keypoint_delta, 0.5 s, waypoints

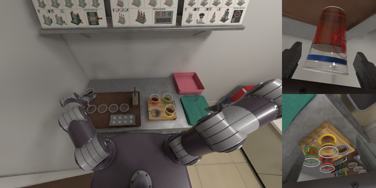R 457 621 265, -32 93 17, -49 -1 -87, 94. L -534 814 565, -21 61 76, -96 0 -27, 94. Base. Camera 929, 0 81 59, 100 0 0

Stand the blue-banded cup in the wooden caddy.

R500500499500500501500500501 L490528534499499500498500501 B500500500
